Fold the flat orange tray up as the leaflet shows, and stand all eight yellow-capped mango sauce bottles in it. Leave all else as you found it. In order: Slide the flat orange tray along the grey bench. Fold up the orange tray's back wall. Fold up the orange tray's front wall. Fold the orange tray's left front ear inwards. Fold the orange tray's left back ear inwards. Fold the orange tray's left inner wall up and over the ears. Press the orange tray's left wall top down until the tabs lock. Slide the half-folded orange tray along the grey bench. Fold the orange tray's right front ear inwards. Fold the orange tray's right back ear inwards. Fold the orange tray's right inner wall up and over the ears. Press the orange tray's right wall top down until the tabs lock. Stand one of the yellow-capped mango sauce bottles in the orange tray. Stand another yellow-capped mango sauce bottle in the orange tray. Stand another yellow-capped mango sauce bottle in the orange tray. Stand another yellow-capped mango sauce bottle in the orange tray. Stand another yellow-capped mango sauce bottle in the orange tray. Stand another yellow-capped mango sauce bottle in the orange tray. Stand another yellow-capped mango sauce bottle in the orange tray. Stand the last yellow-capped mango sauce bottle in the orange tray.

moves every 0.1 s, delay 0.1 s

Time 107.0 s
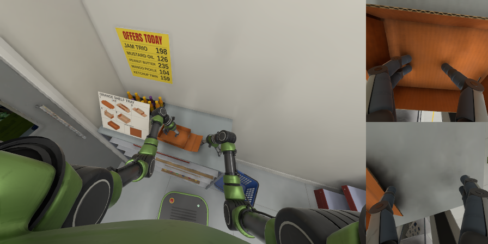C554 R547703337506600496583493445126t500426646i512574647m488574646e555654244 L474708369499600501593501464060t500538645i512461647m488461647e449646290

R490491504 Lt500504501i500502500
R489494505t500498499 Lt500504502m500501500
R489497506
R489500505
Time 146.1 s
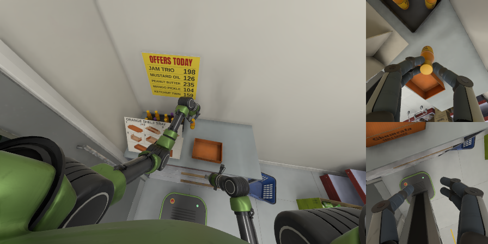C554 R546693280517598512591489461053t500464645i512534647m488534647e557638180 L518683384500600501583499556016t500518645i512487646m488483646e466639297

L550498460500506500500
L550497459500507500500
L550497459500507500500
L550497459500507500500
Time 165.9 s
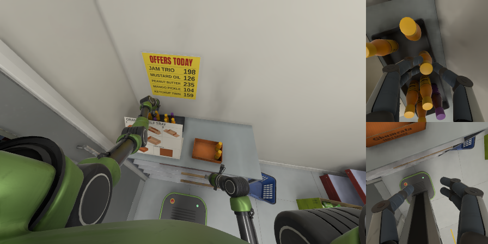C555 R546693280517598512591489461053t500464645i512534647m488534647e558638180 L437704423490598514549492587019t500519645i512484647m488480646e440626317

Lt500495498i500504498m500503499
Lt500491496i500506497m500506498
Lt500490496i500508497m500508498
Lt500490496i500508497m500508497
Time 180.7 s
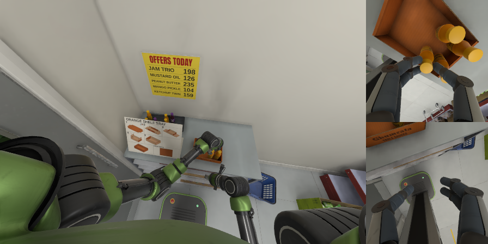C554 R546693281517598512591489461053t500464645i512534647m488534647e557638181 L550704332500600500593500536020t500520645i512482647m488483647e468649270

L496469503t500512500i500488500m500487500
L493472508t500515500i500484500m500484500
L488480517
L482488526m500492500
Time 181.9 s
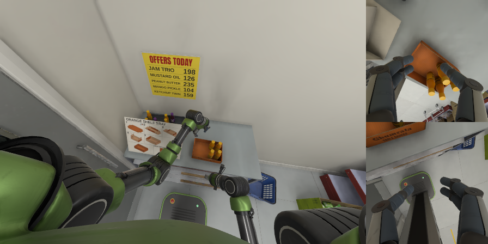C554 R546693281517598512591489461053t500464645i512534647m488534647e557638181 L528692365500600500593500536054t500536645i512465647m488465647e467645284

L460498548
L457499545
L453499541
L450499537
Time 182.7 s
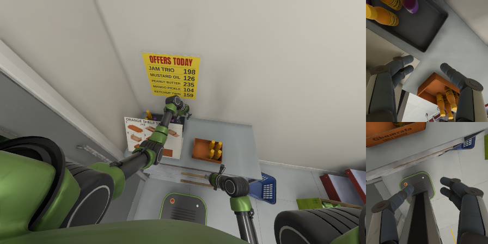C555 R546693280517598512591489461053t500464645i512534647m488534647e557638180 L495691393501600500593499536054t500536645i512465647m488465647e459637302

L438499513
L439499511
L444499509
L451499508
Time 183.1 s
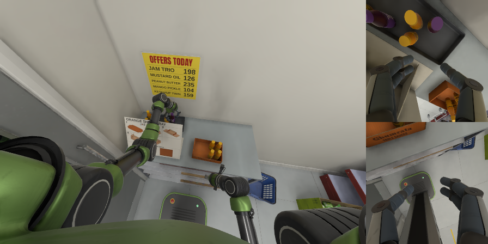C554 R546693280517598512591489461053t500464645i512534647m488534647e558638180 L474691398501600500593499536054t500536645i512465647m488465647e451636305

L463501506
L474503503
L486508501
L493510500
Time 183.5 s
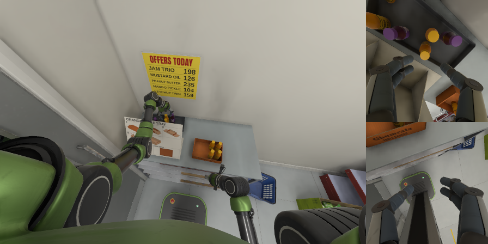C555 R546693280517598512591489461053t500464645i512534647m488534647e558638180 L461692400500600500593499536054t500536645i512465647m488465647e446635307

L498508499
L500504499
hold
hold
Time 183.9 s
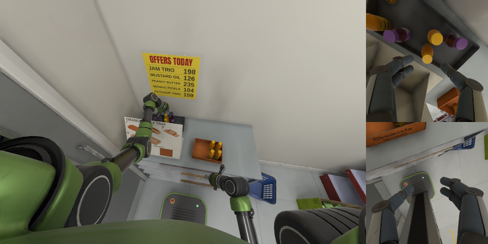C555 R546693280517598512591489461053t500464645i512534647m488534647e558638180 L460695400500600500593500536054t500536645i512465647m488465647e445634307

hold
L500505500t500495500i500505500m500505500
L501510500
L501516501i500505500m500505500
L501519500t500495500i500505500m500505500
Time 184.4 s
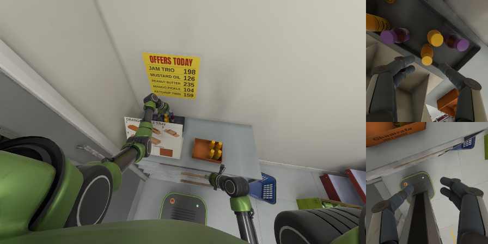C554 R546693280517598512591489461053t500464645i512534647m488534647e558638180 L460697401500600500593500536046t500532645i512469647m488469647e445634308

L500519500i500505500m500505500
L500515499t500496500i500505500m500505500
L500509499t500496500i500505500m500505500
Lt500496500i500505500m500505500
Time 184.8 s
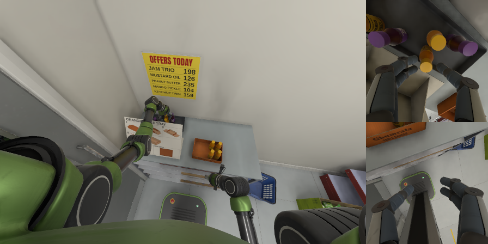C555 R546693280517598512591489461053t500464645i512534647m488534647e558638180 L461704401500600500593500536037t500528645i512474647m488474647e445633309

Lt500496500i500505500m500505500
Lt500496500i500505500m500505500
Lt500496500i500505500m500505500
Lt500496500i500505500m500505500
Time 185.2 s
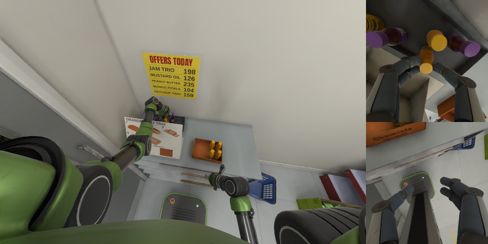C555 R546693280517598512591489461053t500464645i512534647m488534647e558638180 L461705401500600500593500536026t500523645i512480647m488480647e445633309

Lt500496500i500505500m500505500
Lt500496500i500505500m500505500
Lt500499500i500505500m500505500
Lt500498499i500502499m500502499
Lt500494498i500504498m500505498
Lt500489496i500506497m500507497
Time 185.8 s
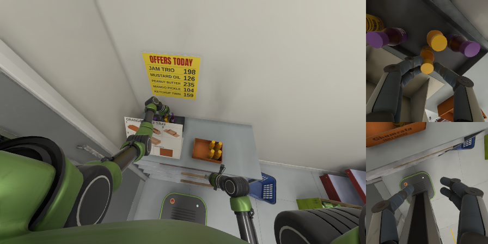C554 R546693280517598512591489461053t500464645i512534647m488534647e558638180 L461704401500600500593500536018t500520645i512485647m488485647e445633309

Li500507497
Lt500490496i500508497m500508497
hold
L500497499
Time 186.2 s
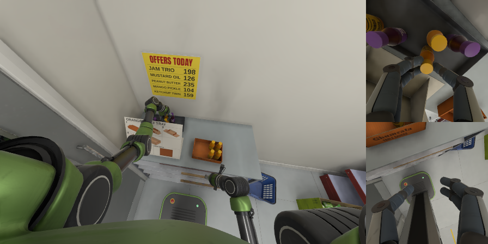C555 R546693280517598512591489461053t500464645i512534647m488534647e558638180 L461705401500600500593500536016t500518645i512485646m488485647e445633309

L500491499t500491497
L500482499
L500469499
L501459498
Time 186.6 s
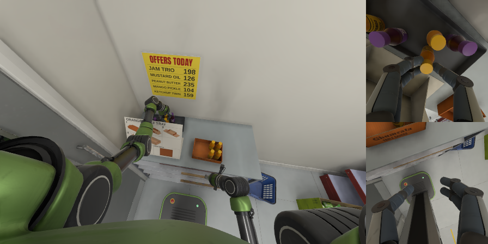C555 R546693280517598512591489461053t500464645i512534647m488534647e558638180 L461702401500600500593500536016t500518644i512485646m488485647e445633309

L505457497
L512462494
L522472492
L532481489
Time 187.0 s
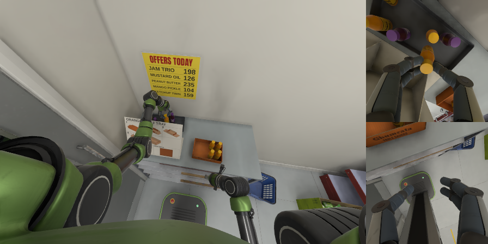C555 R546693280517598512591489461053t500464645i512534647m488534647e558638180 L462689400500600501593499536016t500518644i512485646m488485647e446635307

L544489486
L554494483
L560497480
L562497479
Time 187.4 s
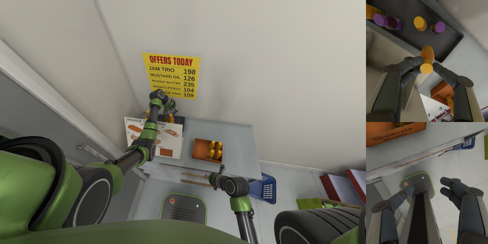C555 R546693280517598512591489461053t500464645i512534647m488534647e558638180 L476684396500600500593500536016t500518644i512485646m488485647e451637304

L561498476
L559497473
L557497469
L555497466
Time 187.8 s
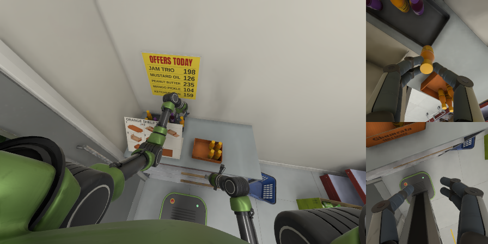C555 R546693280517598512591489461053t500464645i512534647m488534647e557638180 L497683389500600500593500536016t500518644i512485646m488485647e458639299

L553498463
L551497460
L548498457
L546497455
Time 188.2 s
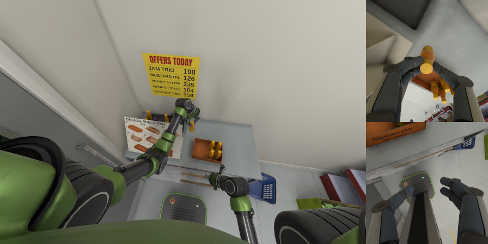C554 R546693280517598512591489461053t500464645i512534647m488534647e557638180 L516683377500600500593500536016t500518644i512485646m488485647e465642293

L544498454
L541499456
L535504461
L528511469
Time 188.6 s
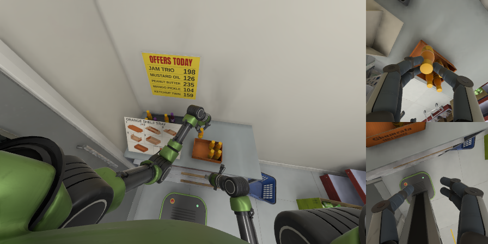C554 R546693281517598512591489461053t500464645i512534647m488534647e557638180 L533682362500600501593500536016t500518644i512485646m488485647e469644285

L519522479
L511532486
L505539493
L501541496
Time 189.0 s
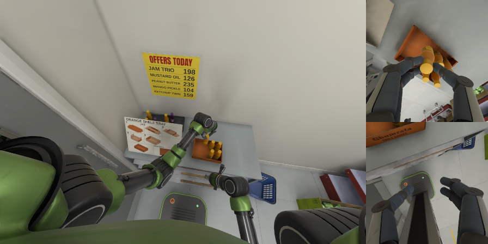C554 R546693281517598512591489461053t500464645i512534647m488534647e557638181 L541689353500600500593500536016t500518644i512485646m488485647e470646281

L499535498
L499526499
L499517499
L499512499
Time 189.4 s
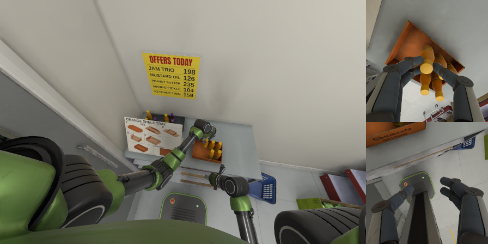C554 R546693281517598512591489461053t500464645i512534647m488534647e557638180 L541702352500600500593500536016t500518644i512485646m488485647e470646279

L499507499
hold
hold
hold
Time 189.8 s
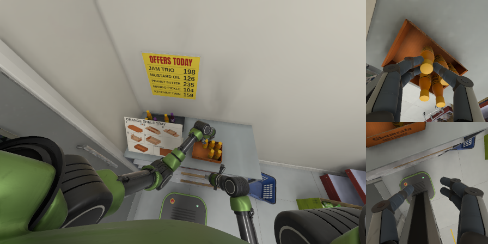C554 R546693281517598512591489461053t500464645i512534647m488534647e557638181 L542705353500600500593500536016t500518644i512485646m488485647e470646280

Lt500496499i500504499m500505499
L499499499t500499500i500501500m500501500
L499495499t500501500i500498500m500498500
L499490499t500502500i500497500m500497500
L499480499t500504500i500496500m500496500
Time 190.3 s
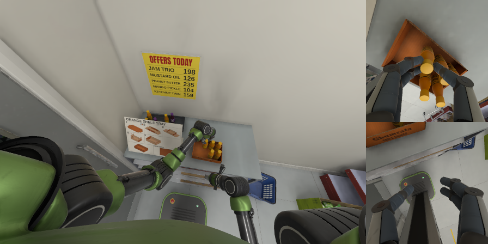C554 R546693281517598512591489461053t500464645i512534647m488534647e557638181 L541705353500600500593500536018t500520645i512484647m488484647e470646280

L499472500t500508500i500490500m500489500
L496470503500499500500t500516501i500483500m500482500
L493472507500498500500t500512501m500485500
L488480516500497500500t500508500
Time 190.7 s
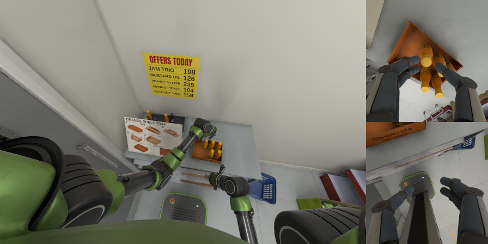C554 R546693281517598512591489461053t500464645i512534647m488534647e557638181 L541697353500600500593499537036t500528645i512475647m488475647e470646280

L482487524500495500500
L475494535500493500500
L469497543500492500500t500501500
L466499548500491500500
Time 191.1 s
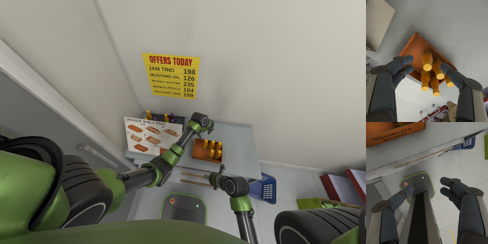C554 R546693281517598512591489461053t500464645i512534647m488534647e557638181 L536692361500600500591499542053t500535645i512465647m488465647e469645283

L465499551500491500500
L464499551500490500500
L463499551501490500500
L462498549501490500500
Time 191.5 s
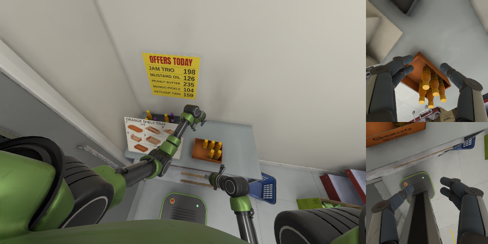C554 R546693281517598512591489461053t500464645i512534647m488534647e557638180 L524692378501600500586500551054t500536645i512465647m488465647e468641293

L460498548501490500500
L457498544500489501500
L453499540500488501500
L449499534501487500500
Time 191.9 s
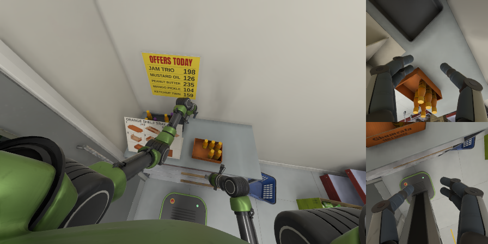C554 R546693280517598512591489461053t500464645i512534647m488534647e557638180 L510692395501600500579500562054t500536645i512465647m488465647e465635303

L445499529501487500500
L442499523501487500500
L440499518500487500500
L439499513500486500500
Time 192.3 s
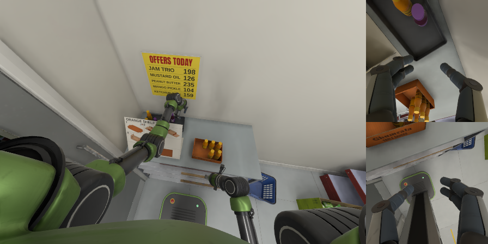C555 R546693280517598512591489461053t500464645i512534647m488534647e557638180 L492691406500600500568500573054t500536645i512465647m488465647e459632309

L439499511500486500500
L444499509500488501500
L451499507500489501500
L463501505500492501500
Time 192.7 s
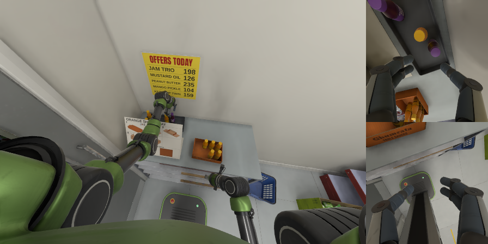C555 R546693280517598512591489461053t500464645i512534647m488534647e558638180 L471691411501600500555500583054t500536645i512465647m488465647e452632310

L474503503501494500500
L486508501
L494511499
L498509499
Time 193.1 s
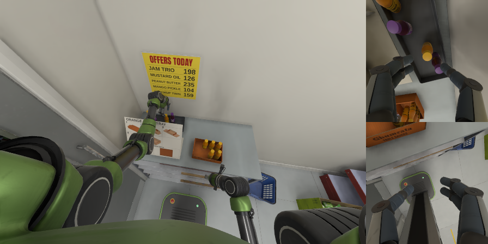C555 R546693280517598512591489461053t500464645i512534647m488534647e558638180 L460693413501600500548499588054t500536645i512465647m488465647e448632311

hold
hold
hold
L500504500t500496500i500504500m500505500
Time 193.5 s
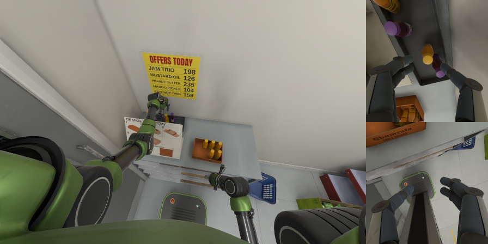C555 R546693280517598512591489461053t500464645i512534647m488534647e558638180 L459695413500600501548499588054t500536645i512465647m488465647e447632311

L499510502t500495500i500505500
L499516502t500495500i500505500m500506500
L499519502t500495500i500505500m500506500
L500518500t500495500i500505500m500506500
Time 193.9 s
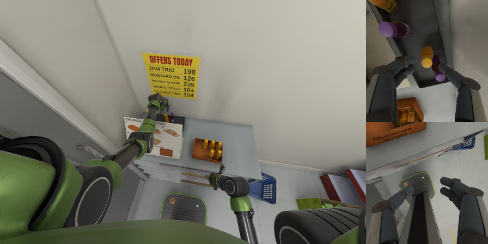C555 R546693280517598512591489461053t500464645i512534647m488534647e558638180 L459699414500600500548499588045t500531645i512470647m488470647e447631312

L500515499t500495500i500505500m500506500
L500509498t500495500i500505500m500506500
Lt500495500i500505500m500506500
L500500499t500495500i500505500m500506500
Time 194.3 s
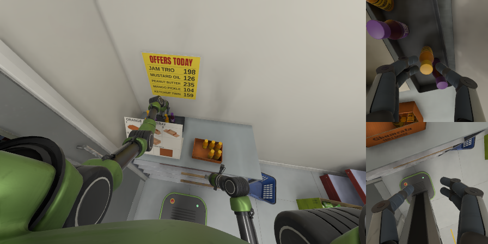C555 R546693280517598512591489461053t500464645i512534647m488534647e558638180 L459704414500600500548499588032t500525645i512475647m488477647e448629313

Lt500495500i500505500m500506500
Lt500495500i500505500m500506499
Lt500495500i500505500m500506499
Lt500499500i500505500m500501500
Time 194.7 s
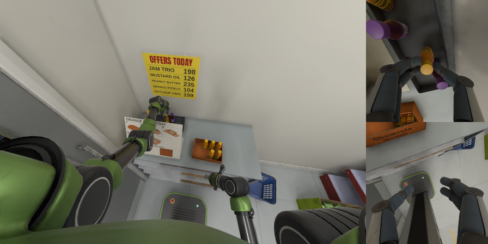C555 R546693280517598512591489461053t500464645i512534647m488534647e558638180 L459705414500600501548499588021t500520646i512481647m488483647e448629314

Lt500501500i500505500
Li500505500
Li500505500
Li500506500m500501499
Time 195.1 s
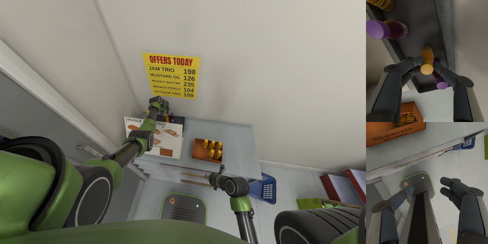C555 R546693280517598512591489461053t500464645i512534647m488534647e558638180 L459704414500600501548499588020t500521646i512486647m488483647e448629314

Lt500496499i500502499m500504499
Lt500492497i500503498m500506498
Lt500488496i500505497m500508497
Lt500491497m500506498
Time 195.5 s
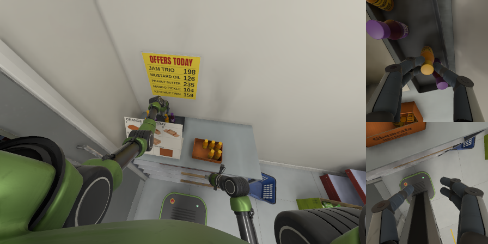C555 R546693280517598512591489461053t500464645i512534647m488534647e558638180 L459705414500600501548499588017t500520645i512487647m488484647e448629314

L500497499t500493498m500507498
L500491499
L500482499
L500468499
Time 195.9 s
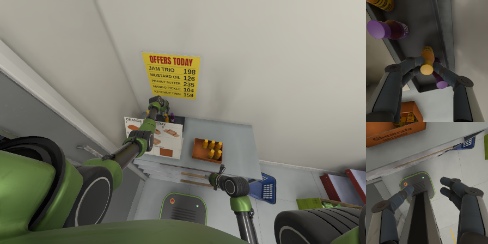C555 R546693280517598512591489461053t500464645i512534647m488534647e558638180 L459703414500600501548499588016t500519645i512487646m488484647e448629313

L501456498
L503449496t500492497m500508497
L507448494499501500500t500491497i500507497
L514454488499503500500t500490496m500509496
